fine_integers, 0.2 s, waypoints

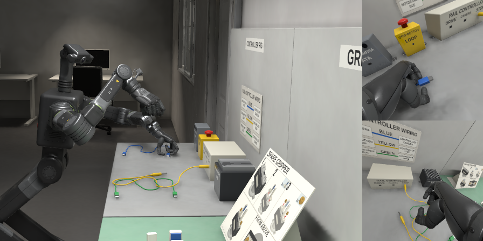R 449 -359 1124, 20 23 -95, 84 -54 5, 14, tips 17 26 106, 17 68 108, 6 43 75, -10 40 66, -21 39 60. L 531 30 858, 1 -36 -93, -99 10 -4, 15, tips 17 -26 107, 17 -68 108, 6 -44 75, -10 -40 66, -21 -39 59. Base. Camera 386 -2471 1484, 8 98 -17, 100 -8 2
44867,-35922,112357,-26356,-14434,-4404,1434,1740,2614,10586,1732,6771,10758,645,4325,7462,-965,3994,6609,-2124,3939,5964,53100,3016,85838,19212,-21390,4012,1483,1675,-2578,10677,1732,-6759,10779,618,-4363,7461,-988,-4012,6641,-2119,-3927,5914,0,0,0

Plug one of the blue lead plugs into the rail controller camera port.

44878,-35953,112343,-26355,-14434,-4404,1472,1733,2599,10586,1725,6805,10738,645,4328,7475,-968,3986,6602,-2083,3953,5906,53097,3017,85585,19214,-21391,4036,1476,1785,-2602,10633,1709,-6688,10789,636,-4370,7501,-996,-4014,6657,-2060,-3933,5983,9,0,3
